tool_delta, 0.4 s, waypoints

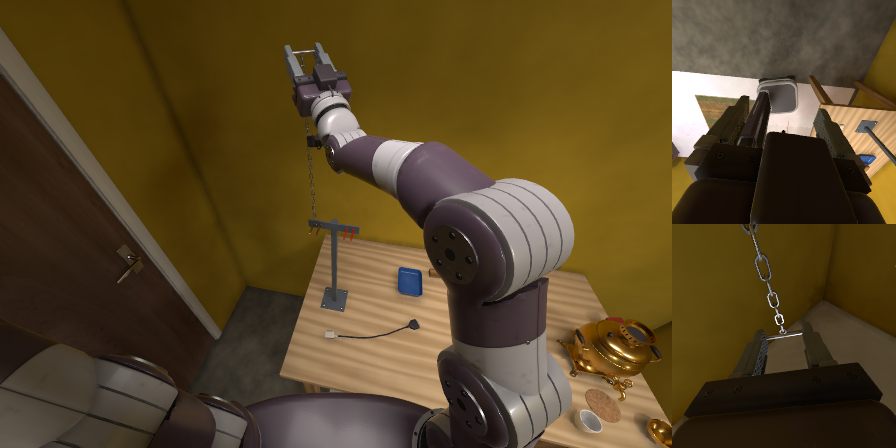R -61 110 575, -37 -47 80, -91 0 -42, 49. L -489 617 104, 0 100 0, 29 0 96, 94. Base. Camera 1863, 0 70 72, 100 0 0

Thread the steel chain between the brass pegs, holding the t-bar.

R569500463500500500489 B500500500
